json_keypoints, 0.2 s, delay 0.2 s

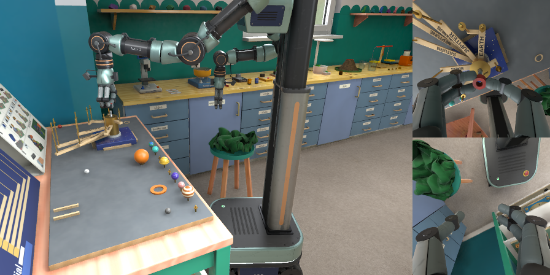R 175 -255 46, 0 -3 -100, 13 99 -3, 60, tips 0 -39 146, 12 38 146, -12 38 146. L 620 152 153, 0 0 -100, -10 -100 0, 13, tips 0 15 128, 12 -15 130, -12 -16 130. Base. Camera 291 1215 477, -3 -92 -39, -100 3 1
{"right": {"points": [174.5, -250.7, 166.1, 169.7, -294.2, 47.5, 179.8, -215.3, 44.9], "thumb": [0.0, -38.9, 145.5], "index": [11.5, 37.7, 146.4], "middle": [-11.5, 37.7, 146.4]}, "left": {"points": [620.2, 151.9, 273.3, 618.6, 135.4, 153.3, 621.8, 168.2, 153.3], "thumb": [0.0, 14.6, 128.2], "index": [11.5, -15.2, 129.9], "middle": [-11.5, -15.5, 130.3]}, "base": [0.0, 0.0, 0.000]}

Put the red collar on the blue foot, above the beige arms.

{"right": {"points": [174.6, -250.7, 166.1, 169.8, -294.3, 47.5, 180.0, -215.2, 44.8], "thumb": [0.0, -38.7, 145.6], "index": [11.5, 38.3, 146.5], "middle": [-11.5, 38.3, 146.5]}, "left": {"points": [619.8, 151.9, 264.0, 618.8, 141.9, 144.0, 620.8, 161.8, 144.0], "thumb": [0.0, 7.7, 124.7], "index": [11.5, -8.5, 126.5], "middle": [-11.5, -7.5, 125.4]}, "base": [0.0, 0.1, 0.000]}
